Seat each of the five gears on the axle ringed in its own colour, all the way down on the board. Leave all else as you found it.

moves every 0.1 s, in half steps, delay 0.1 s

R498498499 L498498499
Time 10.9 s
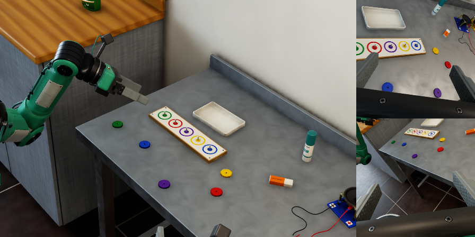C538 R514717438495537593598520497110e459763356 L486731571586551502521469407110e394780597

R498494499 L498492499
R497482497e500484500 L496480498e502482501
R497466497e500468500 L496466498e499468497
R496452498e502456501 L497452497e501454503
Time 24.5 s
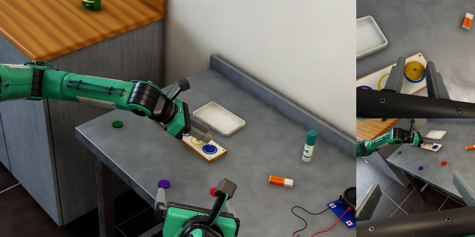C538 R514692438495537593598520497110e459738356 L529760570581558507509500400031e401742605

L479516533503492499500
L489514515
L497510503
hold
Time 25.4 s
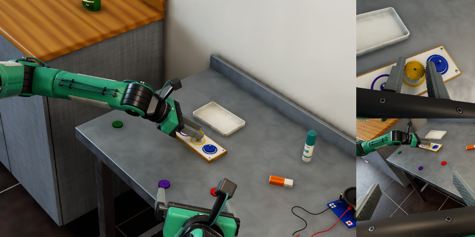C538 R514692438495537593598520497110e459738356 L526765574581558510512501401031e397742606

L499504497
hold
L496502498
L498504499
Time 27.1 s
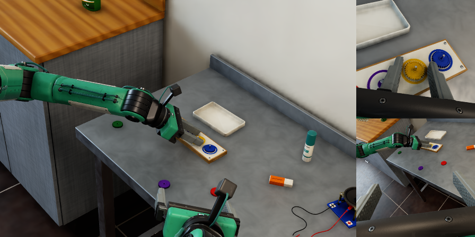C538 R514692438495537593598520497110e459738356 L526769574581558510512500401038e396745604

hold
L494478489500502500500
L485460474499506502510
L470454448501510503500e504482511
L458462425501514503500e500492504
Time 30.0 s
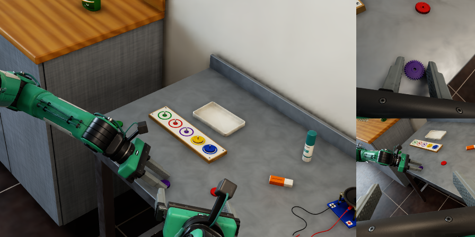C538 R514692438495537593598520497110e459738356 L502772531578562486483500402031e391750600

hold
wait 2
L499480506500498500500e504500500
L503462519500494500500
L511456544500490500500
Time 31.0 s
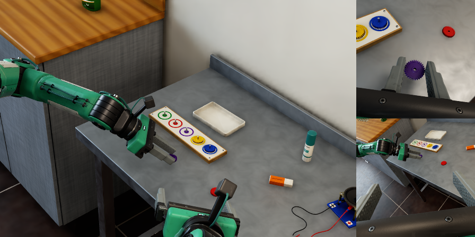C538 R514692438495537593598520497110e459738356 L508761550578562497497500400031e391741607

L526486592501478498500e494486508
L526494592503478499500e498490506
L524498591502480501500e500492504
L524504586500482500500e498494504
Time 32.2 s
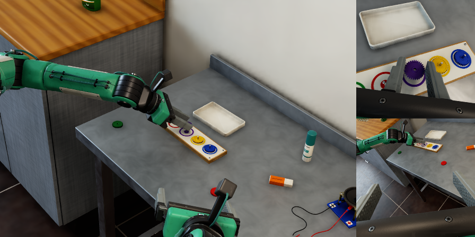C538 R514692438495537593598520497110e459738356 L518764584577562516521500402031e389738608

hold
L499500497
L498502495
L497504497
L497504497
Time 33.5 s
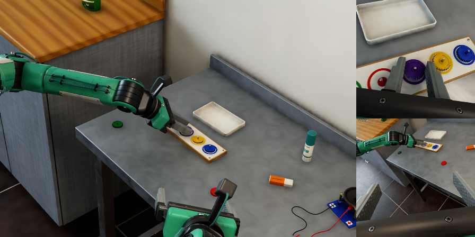C538 R514692438495537593598520497110e459738356 L518769584577562516521500402031e388740607

L499504497
L499502497
hold
hold
L498498499500500500510
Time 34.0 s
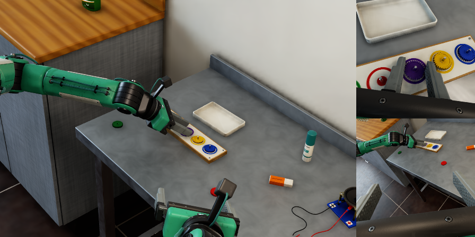C538 R514692438495537593598520497110e459738356 L518769584577561516521500402031e388740607

L498498499500500500507
hold
hold
hold
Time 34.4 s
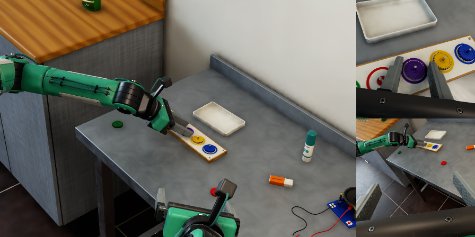C538 R514692438495537593598520497110e459738356 L518769584577562516521500402038e388740607

L498496499
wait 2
L500476489500502500500
L504458476500506500510e521488507
L515456445500510500500e536496502
L524466414501516498500e554506495
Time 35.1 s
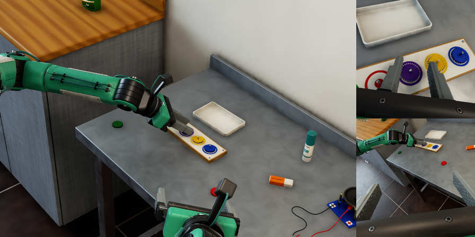C538 R514692438495537593598520497110e459738356 L519764580577562514518500402048e392738608

L528476399501520498500e562514488
L528486395499524497500e559524480
L527492396499526497500e558530473
L526496394498526499500e558534466
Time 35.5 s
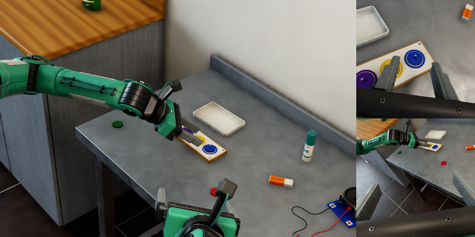C538 R514692438495537593598520497110e459738356 L526760559580561502502500400048e405743604

L527498392498526499500e561536461
L526502394499524497500e560536456
L527508398501522498500e556538452
L523510406501520498500e552536451
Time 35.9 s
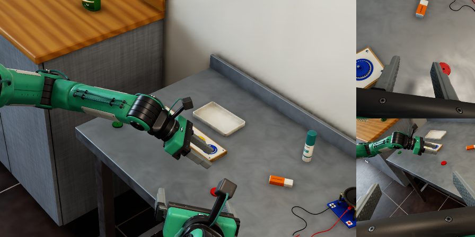C538 R514692438495537593598520497110e459738356 L533761534579560486482500402048e418751595

L517512431498512499500e537528459
L507512457498506499500e521520472
L502510479
L499508493
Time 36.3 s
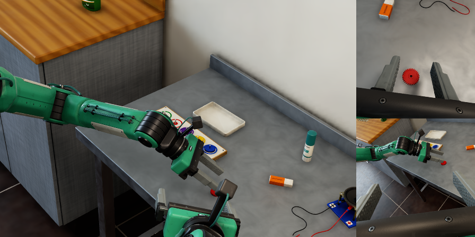C538 R514692438495537593598520497110e459738356 L536763523578560481476500403048e423756589

hold
hold
hold
L499512506
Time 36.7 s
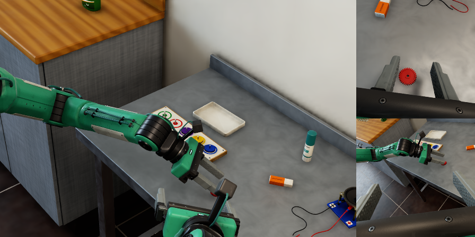C538 R514692438495537593598520497110e459738356 L536764523578559481476500403048e423756589

L499528513
L498532510
L497526503
L498518499
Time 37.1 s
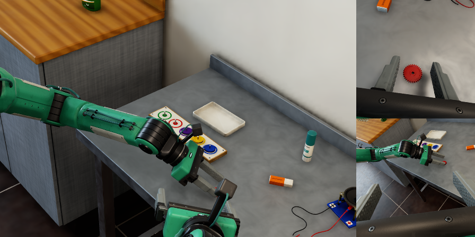C538 R514692438495537593598520497110e459738356 L536770525578559481476500403048e420756589

L498508499
hold
L498498499
L498498499500500500474
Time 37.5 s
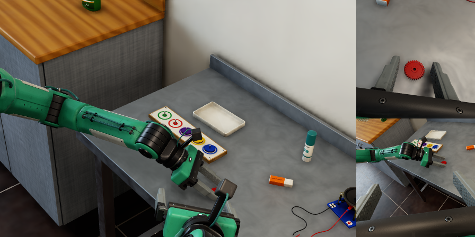C538 R514692438495537593598520497110e459738356 L536772525578559481476500403048e420757589

hold
hold
hold
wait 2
L493478510500498500500e499498502
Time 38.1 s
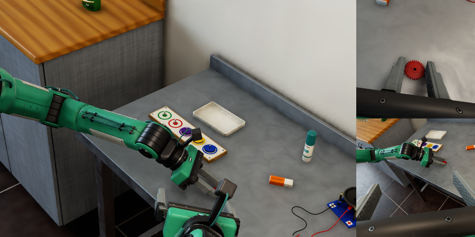C538 R514692438495537593598520497110e459738356 L536772525578559481476500403031e420757589

L489460526500494500500
L478456551500490500500
L470460579500484500500
L464466593500480500500e452464545
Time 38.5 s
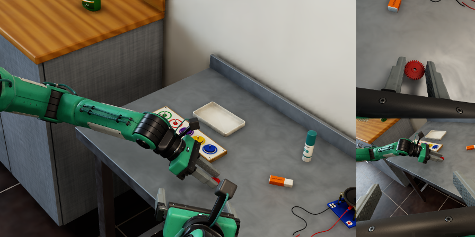C538 R514692438495537593598520497110e459738356 L532764536579560487484500401031e415751596

L463476595500478500500
L462484597503474499500
L464488598503474499500e447466532
L464492598500474500500e445472526
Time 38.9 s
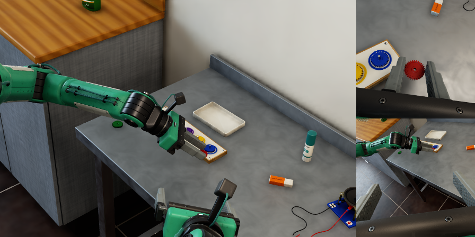C538 R514692438495537593598520497110e459738356 L524760557581559501501500400031e402742605

L462496599500474500500e444476519
L461498601502474501500e442482514
L461500601502476501500e442488508
L461506594500478500500e443496501
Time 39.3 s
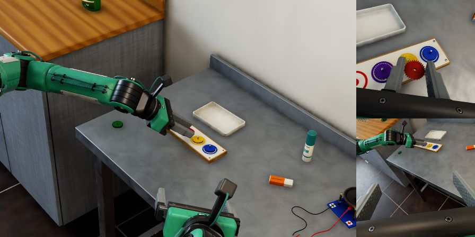C538 R514692438495537593598520497110e459738356 L517760576579560514517500402031e388737609

L465510587500482500500e450502496
L474514565502488501500
L483514540502492501500
L490512518
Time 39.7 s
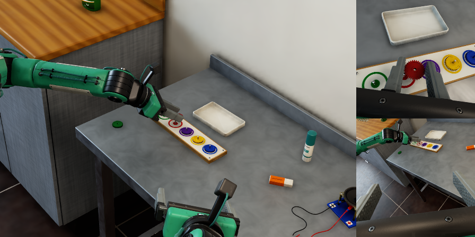C538 R514692438495537593598520497110e459738356 L511762592577560523528500404031e379737608

L497508503
L498502499
hold
hold
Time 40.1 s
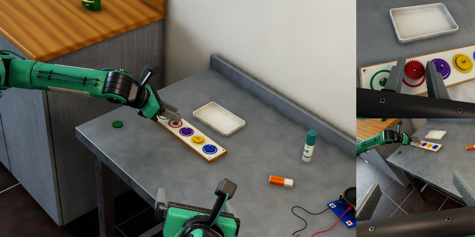C538 R514692438495537593598520497110e459738356 L510764594577560524529500404031e379738607

hold
L499500497
L499504497
L499506497
L496504498
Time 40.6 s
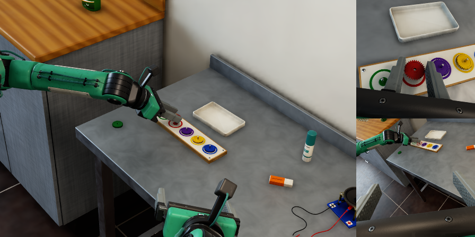C538 R514692438495537593598520497110e459738356 L510765594577560524529500404031e379738607

L496502498
L498502499
L498506499500500500500
L498506499
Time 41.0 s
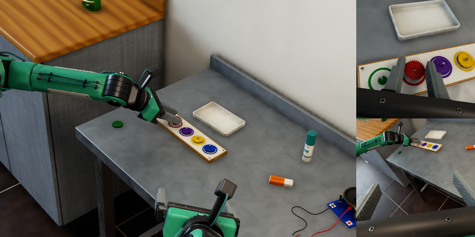C538 R514692438495537593598520497110e459738356 L510766594577560523529500404031e378739607

L498506499
L498506499
L498508499
L498508499
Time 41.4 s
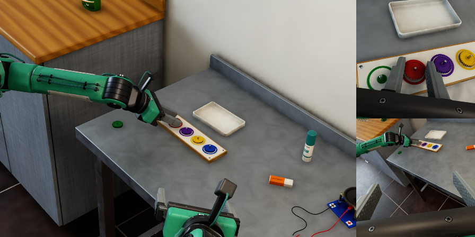C538 R514692438495537593598520497110e459738356 L510769594577560523529500404031e378740606

L498504499
hold
hold
L498500499500500500510
L498498499500500500507
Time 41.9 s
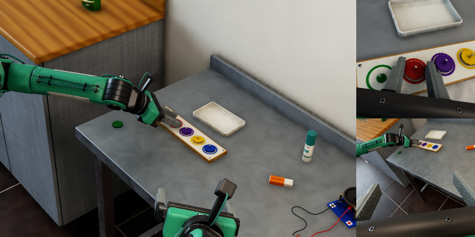C538 R514692438495537593598520497110e459738356 L510769594577559523529500404040e378740606

hold
hold
hold
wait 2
L484478497500498500500e494500499
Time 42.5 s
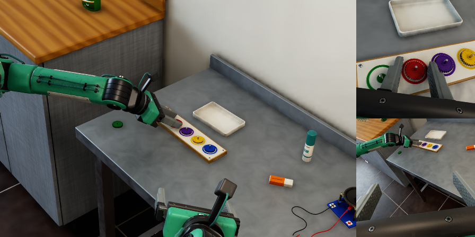C538 R514692438495537593598520497110e459738356 L510769594577559523529500404038e378740606

L466460498500494500510e477496499
L434460502499490502500e450500489
L405468503499486502500e424508478
L391480501501484503500e410516466
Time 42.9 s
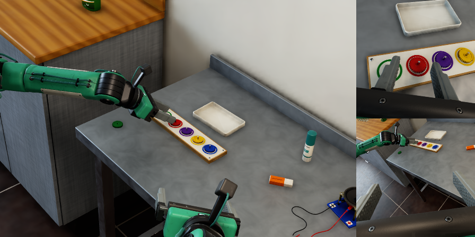C538 R514692438495537593598520497110e459738356 L500762594575560527534500406048e366741603

L390488503501482503500e408516456
L393498502499482502500e407512449
L399508502499486502500e408506445
L425512502499490502500e430502455
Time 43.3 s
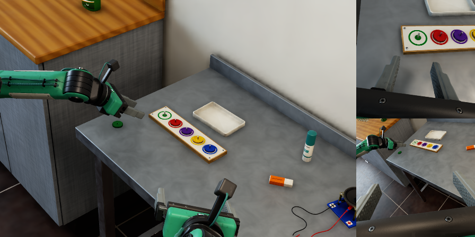C538 R514692438495537593598520497110e459738356 L476761594570561536545500411048e345743592

L452514499e457502468
L478514499
L492510499
hold
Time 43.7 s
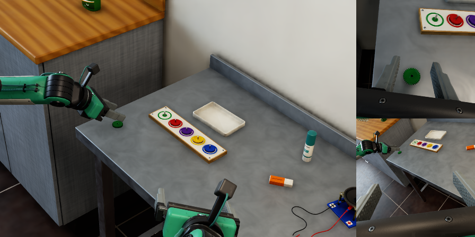C538 R514692438495537593598520497110e459738356 L468764594569562538548500412048e338743587

L498500499500498500500
hold
hold
L498512499
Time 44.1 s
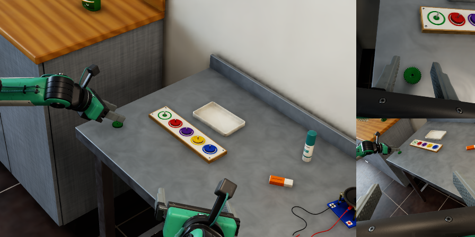C538 R514692438495537593598520497110e459738356 L468765594568562538549500413048e339744587

L499528497
L499530497
L498524499
L498516499
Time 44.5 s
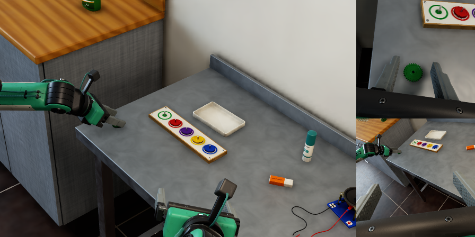C538 R514692438495537593598520497110e459738356 L468770594568562538549500413048e338746585

L498508499
hold
hold
L498498499500500500474
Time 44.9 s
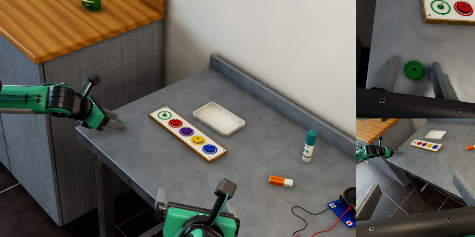C538 R514692438495537593598520497110e459738356 L468772594569562538549500413048e338746584

hold
hold
hold
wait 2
L506478501500502500500
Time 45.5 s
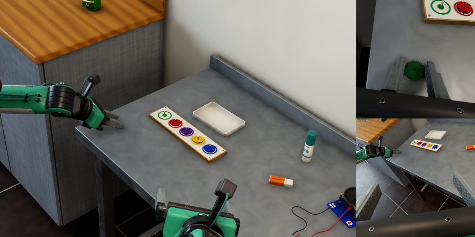C538 R514692438495537593598520497110e459738356 L468772594568562538549500413031e338746584

L518456503500504500500e525486528
L543448512502506501500e553484549
L571450518500508500500e580482563
L586464522500510500500e592480564
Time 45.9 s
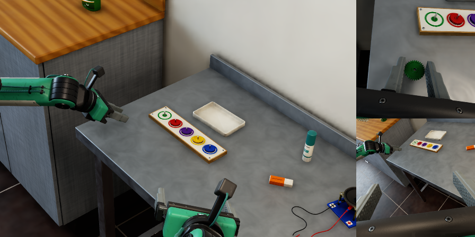C538 R514692438495537593598520497110e459738356 L478763596570562535545500411031e348742594

L593476523500510500500
L591492522500510500500
L583502520501508498500
L559510515501506498500
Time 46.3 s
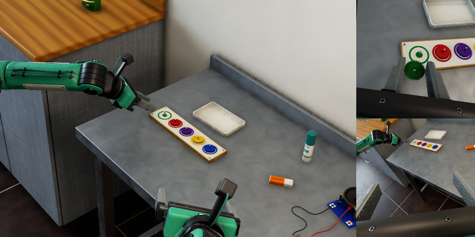C538 R514692438495537593598520497110e459738356 L498761602572563530539500408031e367737606

L532514507
L512514503
L501510498
hold
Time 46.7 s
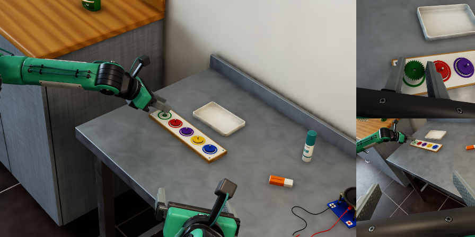C538 R514692438495537593598520497110e459738356 L502764603572562529537500407031e371736607

hold
hold
L498500499
L499504497
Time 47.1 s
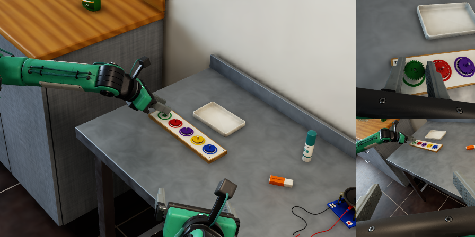C538 R514692438495537593598520497110e459738356 L502764603572562529537500407031e371736607

L500504496
L499502497e502508496
L496502498
L496502498
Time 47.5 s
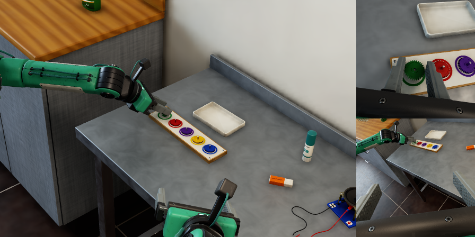C538 R514692438495537593598520497110e459738356 L502766603573562530537500407031e371737606

L499504497
L499506497
L499506497
L499508497
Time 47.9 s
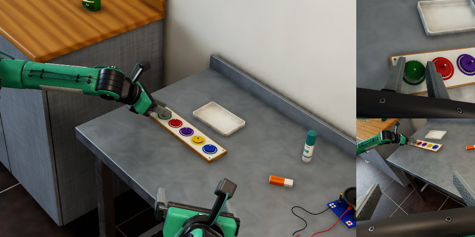C538 R514692438495537593598520497110e459738356 L502767603572562530538500407031e371738606

L499506497
L498506499
L499504497
L499502497
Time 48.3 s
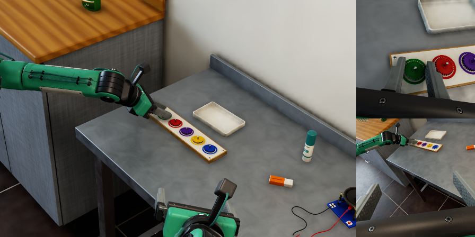C538 R514692438495537593598520497110e459738356 L502769603573562530538500407031e371739606

hold
hold
L498500499500500500510
L498498499500500500507
hold
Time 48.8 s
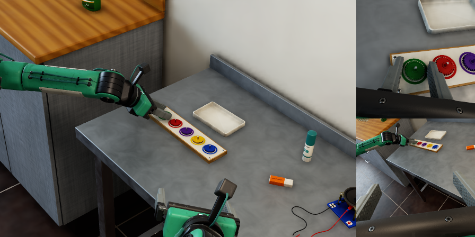C538 R514692438495537593598520497110e459738356 L502769603573562530538500407041e371739605

hold
hold
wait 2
L494476498
L489452495500500500540
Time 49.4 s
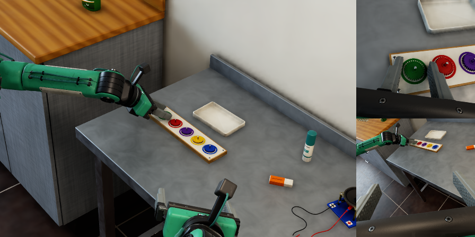C538 R514692438495537593598520497110e459738356 L502767603573562530538500407038e371738606

L472430488500500500540e485484504
L451422481500500500540e468492497
L436430477500500500540e455498489
L430446474500500500531
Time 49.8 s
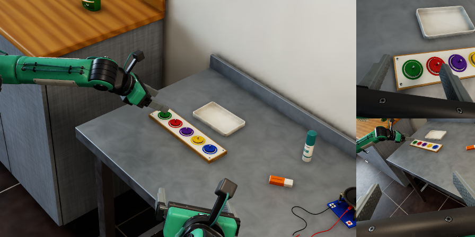C538 R514692438495537593598520497110e459738356 L495754600573562529537500407091e364736605

L442466477
L460482483
L480490491
L493496497
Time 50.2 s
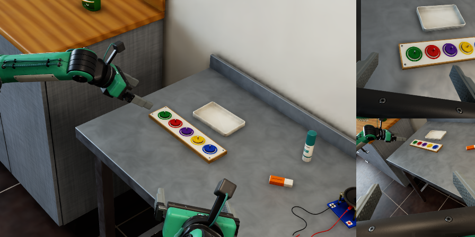C538 R514692438495537593598520497110e459738356 L484748596573562529537500407110e356736602

hold
hold
hold
hold
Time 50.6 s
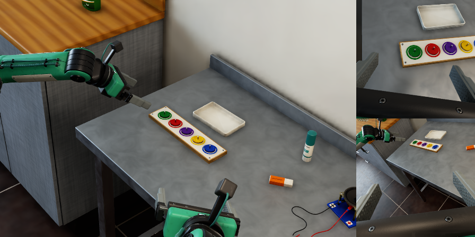C538 R514692438495537593598520497110e459738356 L484748596573562529537500407110e356736602

hold
hold
hold
hold
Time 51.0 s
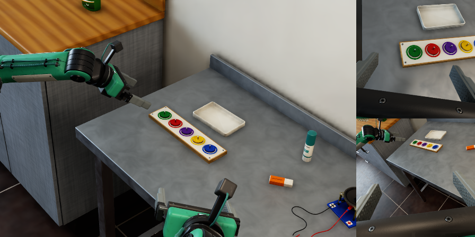C538 R514692438495537593598520497110e459738356 L484748596573562529537500407110e356736602

hold
hold
hold
hold
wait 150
done
